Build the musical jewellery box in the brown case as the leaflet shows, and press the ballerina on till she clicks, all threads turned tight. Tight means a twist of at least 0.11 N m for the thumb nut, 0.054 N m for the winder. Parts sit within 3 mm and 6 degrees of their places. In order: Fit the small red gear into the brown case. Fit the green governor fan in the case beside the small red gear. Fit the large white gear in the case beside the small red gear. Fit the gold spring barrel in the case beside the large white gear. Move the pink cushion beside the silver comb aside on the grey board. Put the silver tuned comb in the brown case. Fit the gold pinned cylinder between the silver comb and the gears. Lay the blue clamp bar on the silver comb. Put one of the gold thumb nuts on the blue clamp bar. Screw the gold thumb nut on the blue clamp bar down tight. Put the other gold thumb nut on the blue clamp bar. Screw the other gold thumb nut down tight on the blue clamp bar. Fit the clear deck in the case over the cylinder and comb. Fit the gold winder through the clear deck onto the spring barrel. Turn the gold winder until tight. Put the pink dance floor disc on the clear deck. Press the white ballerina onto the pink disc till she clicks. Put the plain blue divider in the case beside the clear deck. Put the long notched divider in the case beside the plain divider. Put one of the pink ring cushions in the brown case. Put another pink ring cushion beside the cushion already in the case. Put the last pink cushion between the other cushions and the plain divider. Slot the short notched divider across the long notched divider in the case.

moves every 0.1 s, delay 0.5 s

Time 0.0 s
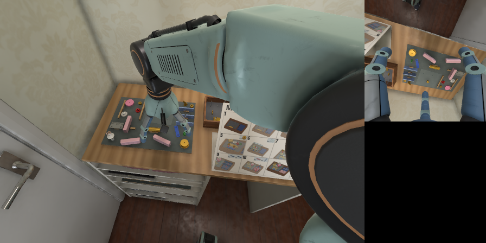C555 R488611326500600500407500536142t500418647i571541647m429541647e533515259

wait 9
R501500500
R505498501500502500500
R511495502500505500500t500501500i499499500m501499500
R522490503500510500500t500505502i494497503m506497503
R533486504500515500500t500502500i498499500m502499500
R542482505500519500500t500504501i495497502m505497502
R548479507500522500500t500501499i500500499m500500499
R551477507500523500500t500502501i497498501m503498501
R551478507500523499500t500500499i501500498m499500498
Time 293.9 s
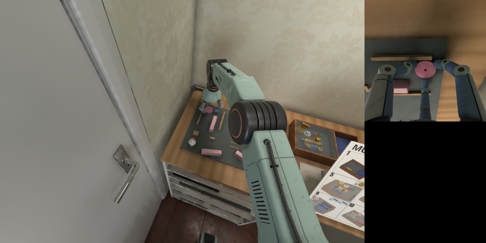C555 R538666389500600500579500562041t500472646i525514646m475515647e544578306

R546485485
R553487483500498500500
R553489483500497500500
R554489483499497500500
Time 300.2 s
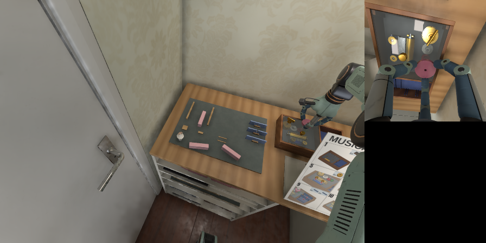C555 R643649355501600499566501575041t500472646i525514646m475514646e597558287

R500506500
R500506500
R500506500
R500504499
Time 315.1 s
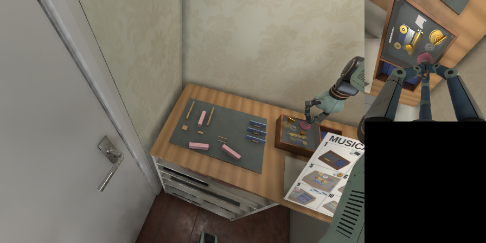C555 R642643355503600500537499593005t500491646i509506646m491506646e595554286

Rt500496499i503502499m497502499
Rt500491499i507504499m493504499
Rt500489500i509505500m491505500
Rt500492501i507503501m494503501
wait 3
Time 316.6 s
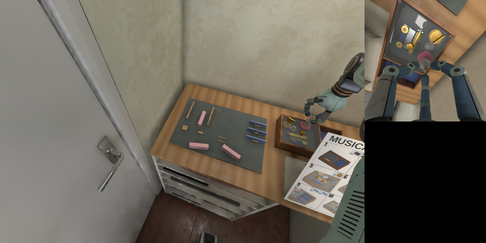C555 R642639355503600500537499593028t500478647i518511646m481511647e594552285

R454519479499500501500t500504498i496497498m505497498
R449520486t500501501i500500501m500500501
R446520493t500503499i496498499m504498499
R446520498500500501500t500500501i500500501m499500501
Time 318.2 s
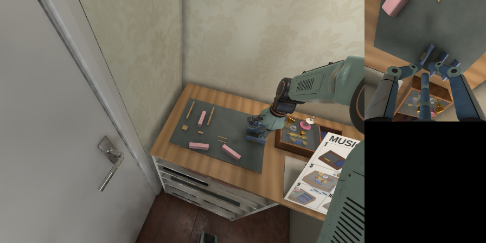C555 R588652343500600500538500593017t500484646i514508646m486508646e570531280

R499513500500499500500
R499520500500498500500
R499523500
R499520500
R500512500
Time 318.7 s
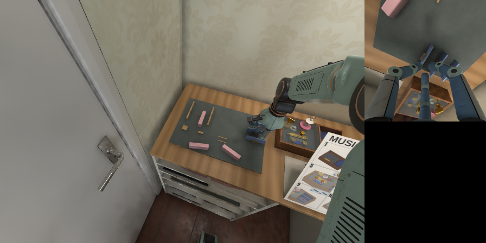C555 R588652343500600500538500593017t500484647i514508646m486508646e570532280

R500506500
hold
R500500500
Rt500506500i496498501m504498501
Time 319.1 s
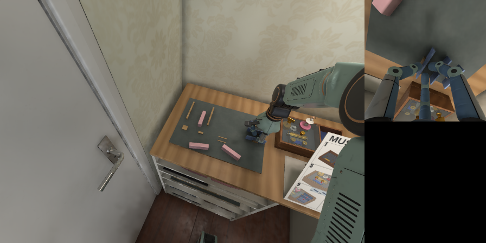C555 R587660343500600500536500593017t500484647i514508646m486508646e571536284

hold
Rt500506500i495498500m504498500
Rt500506499i494497499m505497499
Rt500501499i494496499m501499499
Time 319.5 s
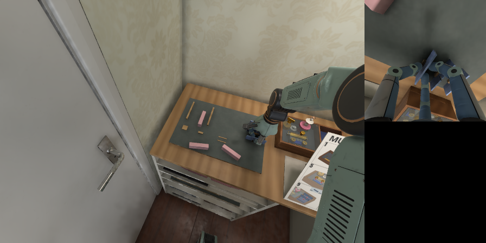C555 R587663343500600500536500593017t500484647i514508646m486508646e571537285

Ri494496499
Rt500502499i496497499m502499499
Rt500509496i494496495m508495496
Rt500514494i488492492m513492493
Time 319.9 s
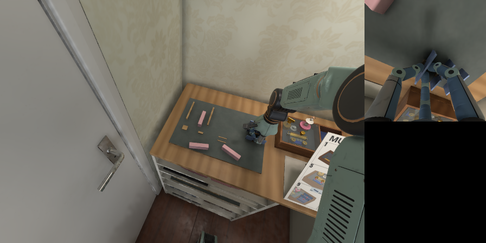C555 R587663343500600500536500593008t500489647i510507648m489507647e571537285

Rt500516492i484489488m516490490
Ri485489489
Rm513490491
Ri486488490
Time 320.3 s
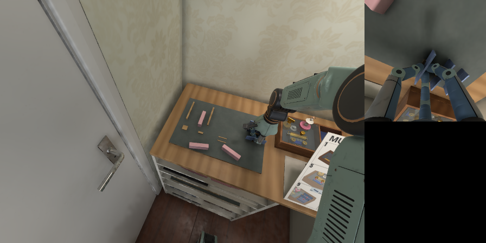C555 R587663343500600500536500593005t500489647i507505648m490506647e571537285

Ri487488490
hold
R500499500m512489492
R500495500i485489489m514490490
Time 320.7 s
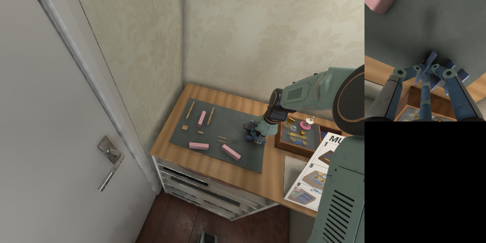C555 R587663343500600500536500593002t500491647i506505646m493506646e571537285

R500490500
R500485500
R500481500
R500484500
R500490500
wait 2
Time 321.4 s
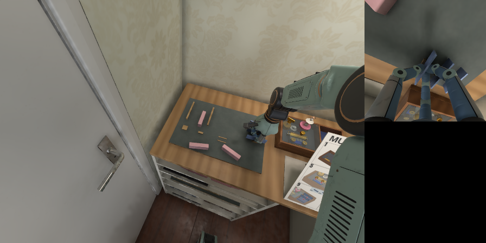C555 R587660343500600500536500593002t500491647i506506646m493505646e571535283

R500500500
hold
R500498500
R501493500
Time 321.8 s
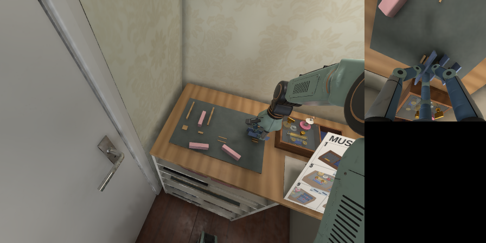C555 R587654343500600500536500593002t500491647i506506646m493505646e570533281

R504487500499499500500
R515479500499498500500
R529476499500496500500
R544480498500494500500
R554488498499493500500
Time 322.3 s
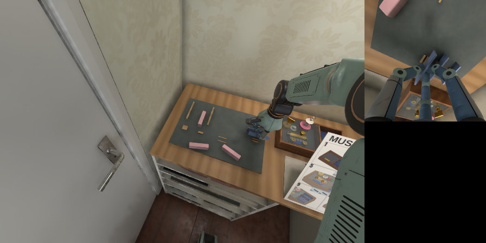C555 R587654343500600500536500593002t500491647i506506646m493505646e570532281

R560495498499493501500
R560499497499493501500
R561500496499492500500
R561500495500492500500
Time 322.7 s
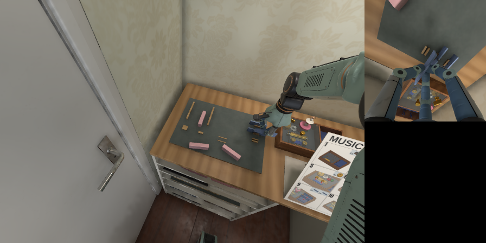C555 R594646343500600500533500594002t500491647i506506646m493505646e572530278

R559500494500492500500
R558501492500492499500
R556501489499493499500
R551502487499494500500
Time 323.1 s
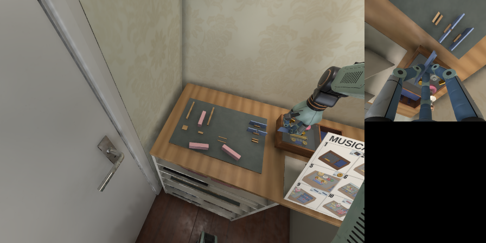C555 R618643341498600499523502597002t500491647i506506646m493505645e583534278

R540506488500495500500
R530510491500496500500
R517511495
R507510498500499499500
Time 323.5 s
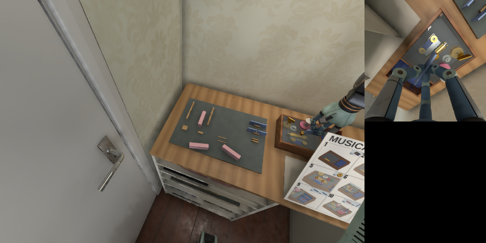C555 R644643339498600498511502599002t500491647i506506646m493505645e596544278

R502506500
hold
hold
hold
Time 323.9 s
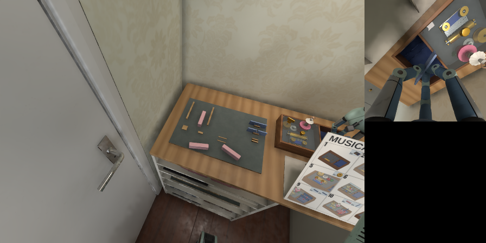C555 R663646333497600497502503600001t500491647i506506646m493505645e607555277

R500503501
R500506502
R500506502
R500505501
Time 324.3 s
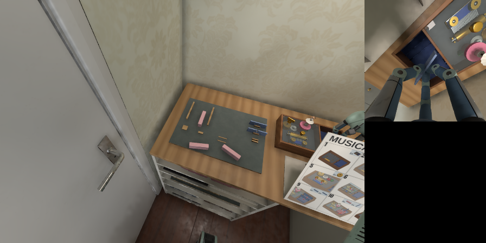C555 R664648333498600497502503600001t500491647i506506646m493505645e608555277

hold
hold
hold
R500502501
R500504501
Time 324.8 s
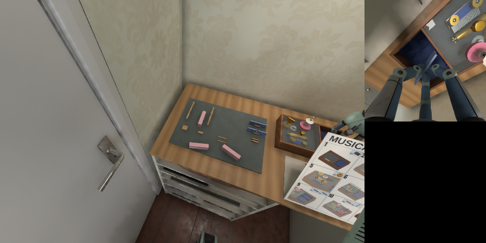C555 R664650334498600497502503600001t500491647i506506646m493505645e608557278

R500504500500502500500
R500503500500505500500
R500502500500510500500
R500502500500515500500
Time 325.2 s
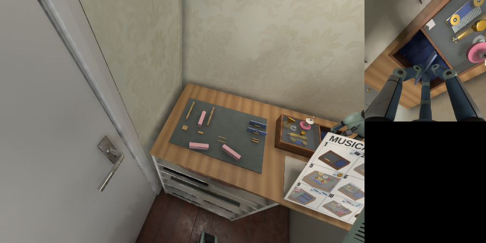C555 R664651334498600497502503600001t500491647i506506646m493505645e608557278

R500502500500518500500
R500502500500518500500
R501501500500514500500
R500501500500509500500
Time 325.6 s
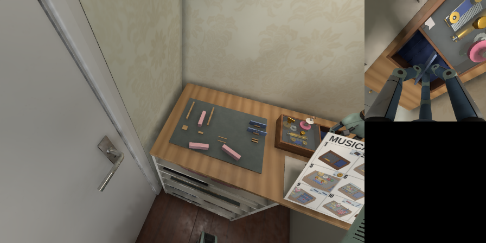C555 R664652334498600497510503599001t500491647i506506646m493505645e608558278

R500501500
R500501500500499500500
R500502500
hold
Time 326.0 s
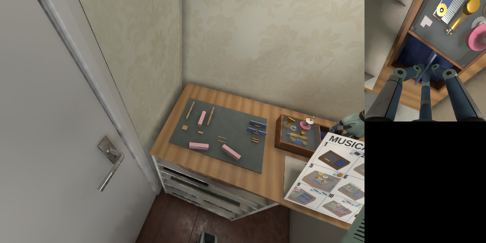C555 R664653334497600498532503595001t500491647i506505646m493505645e608558278

R499502499
R499502498
R499502498
R499502497
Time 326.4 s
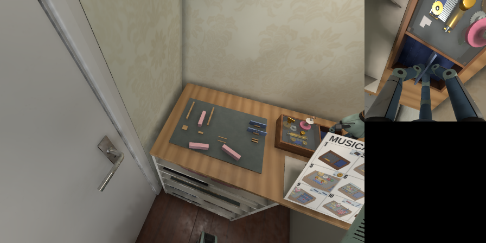C555 R664653334497600498536503593001t500491647i506506646m493505645e609559278

R499502497
R499502497
hold
hold
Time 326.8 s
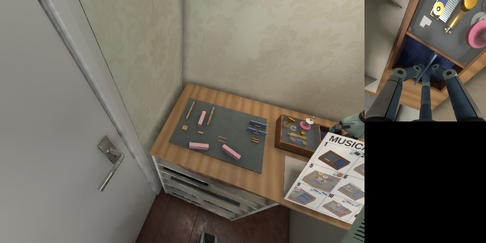C555 R664653334498600498536503593001t500491647i506506646m493506645e608558278

R500502499
R500503500
R500504501
R501505502
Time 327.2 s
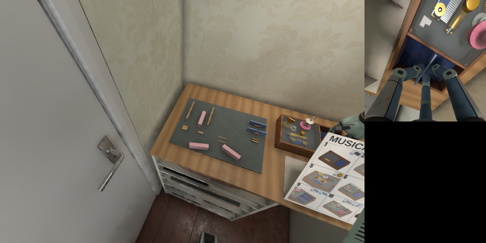C555 R664653333498600498536503593002t500491647i506506646m494506645e608557278

R501505501
R500505500
R499505499
R499505499
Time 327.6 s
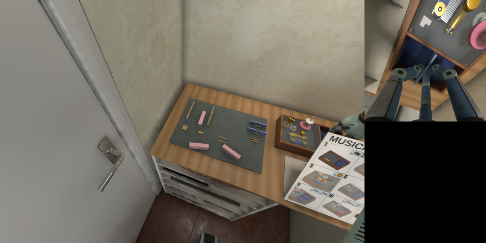C555 R664654333498600498536503593001t500491647i506506646m494506645e608558278

R499505498
R499506498
R499506498
R499506498
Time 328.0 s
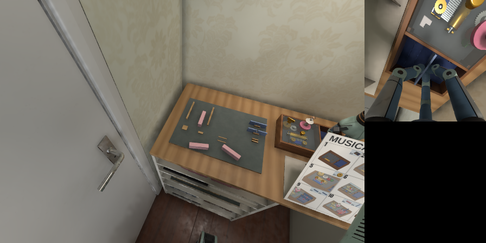C555 R664656333497600498536503593001t500491647i506506646m494506645e609559279

R500499500500500500500
hold
hold
hold
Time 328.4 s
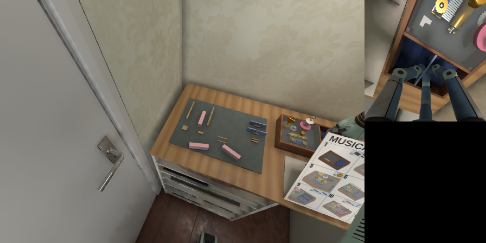C555 R664658333498600498536503593001t500492646i505506646m494506645e609560279

hold
hold
R500502500
R500503500
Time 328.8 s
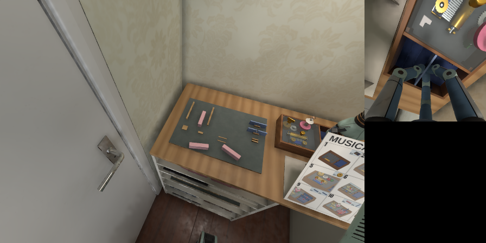C555 R664658333498600498536503593001t500492647i505506646m494506645e609560279

R500504500
R500504500
hold
R500501500
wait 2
Rt500511494i488490491m511491492
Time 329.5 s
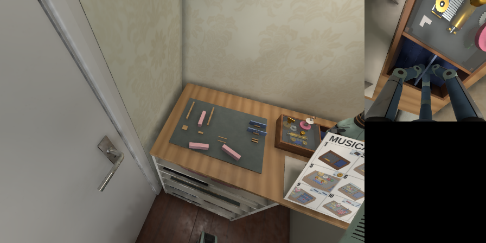C555 R664659333498600498536503593001t500492647i506506646m494506645e609561279

Rt500505498i495496497m505496497
Rt500499500i501500500m499500500
Rt500497500i502501500m498501500
Rt500496500i504502500m496502500
Rt500492499i508503499m492503500
Ri510503500m490503501
Rt500496500i506501500m495501501
hold
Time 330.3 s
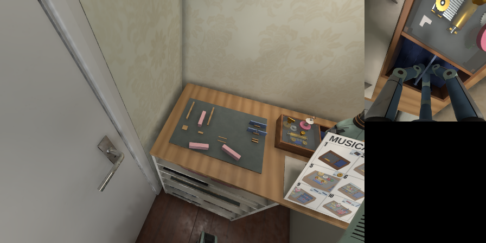C555 R664660333498600498536503593003t500490647i506507647m493507646e609561279

hold
R500493500i500499500
R499485500
R494475502
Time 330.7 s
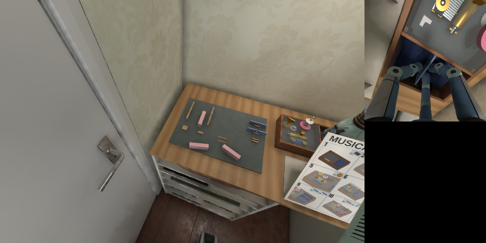C555 R664660333498600498536503593020t500482646i514510646m485510646e609561279

R486469504
R468472509
R451481513t500501500m500499500
R442490515500501500500i499500501
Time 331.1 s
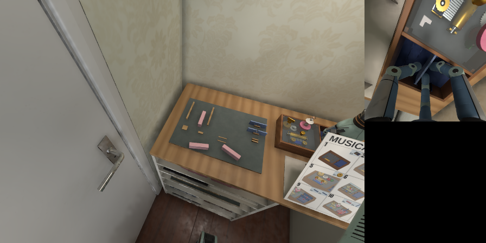C555 R664658333498600498536503593020t500482647i516509646m484510646e609559279

R440496516
R439499516501500500500i499500500
R439500516501500499500m501500500
R440500516
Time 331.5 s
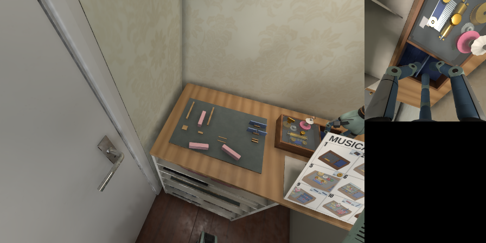C555 R657647335498600498536502593020t500482647i516509646m485509646e603551278

R439500516
R442502515
R446505515501500500500
R456510512
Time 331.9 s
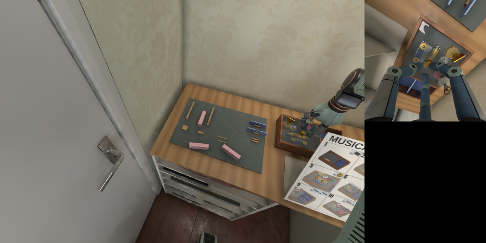C555 R631645342499600499536502593019t500483647i515509647m484509646e590541279

R467514509
R482514504
R493511502
hold
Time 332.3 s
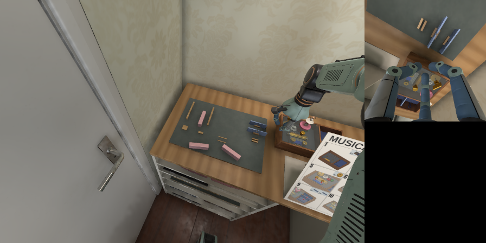C555 R603645350500600499536501593018t500483647i515509646m485509646e575536283

R500502500
hold
hold
R500506500
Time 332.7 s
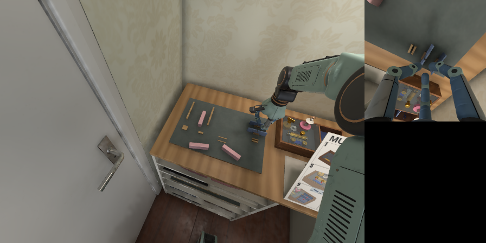C555 R591651353500600500536500593018t500483647i515509646m485509646e571538285

R501513500
R501521500
R501524501
R500521500
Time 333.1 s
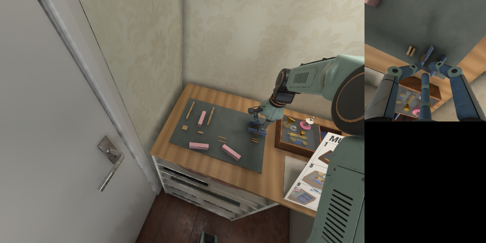C555 R591652353500600500536500593018t500483647i515509646m485509646e572538286

R500513500
hold
R500501500
Rt500506500i496497500m504498500
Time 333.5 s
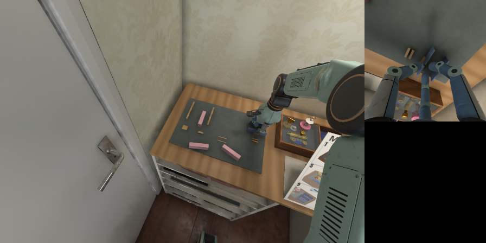C555 R591658353500600500536500593018t500483647i515509646m485509646e572541287

hold
Rt500506500m504497500
Rt500506500i496498500m504497500
Rt500501500i496497500m504497500
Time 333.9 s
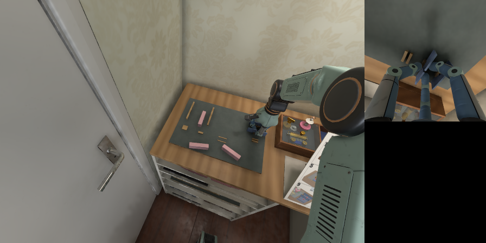C555 R591663353500600500536500593018t500483647i515509646m485509646e573544290

Rt500500499i500500499m505497500
Ri500500499m506496499
Rm506496499
Rt500507497i492495497m507496495
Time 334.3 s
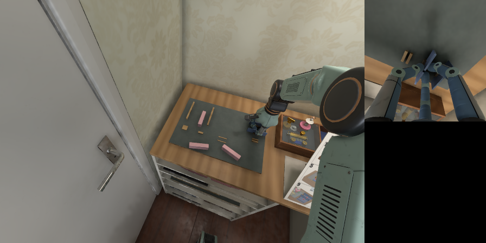C555 R591663353500600500536500593009t500489647i511507647m489507647e573544290

Rt500512494i486492493m512492491
Rt500516492i483490489m516490487
Ri486491491m515490489
Rt500514493
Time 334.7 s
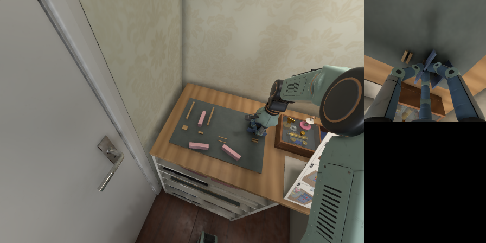C555 R591663353500600500536500593007t500488647i511506646m492505648e573544290

hold
hold
R500495500
R500490500
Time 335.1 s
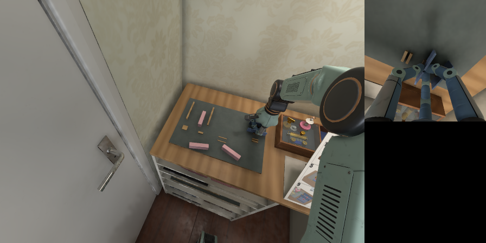C555 R591663353500600500536500593001t500490646i506505645m494505646e573544290

R500484501
R500482500
R500485500m513489490
R500490500
R500495500
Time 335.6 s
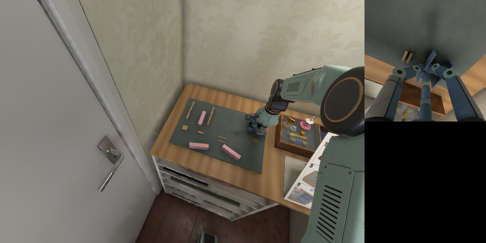C555 R591661353500600500536500593001t500490646i506505645m494505646e573543289

hold
hold
R500493500
R501485500500499500500
